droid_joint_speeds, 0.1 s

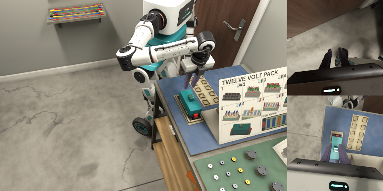R joints 98 78 -79 110 106 -108 -102, 358 -378 1021, -10 10 -99, 68 74 1, 28. L joints -1 37 -75 57 -159 22 -87, 109 331 369, 0 0 -100, 57 -82 0, 30. Torso joints 348. Base. Camera 524 -1048 1672, -36 57 -74, 84 54 0

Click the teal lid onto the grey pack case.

[0.10, 0.09, 0.15, 0.28, 0.23, -0.14, 0.28, 0.53, 0.01, 0.00, -0.01, -0.01, 0.02, 0.00, -0.01, 0.77, 0.000, 0.000, 0.000, 0.00]
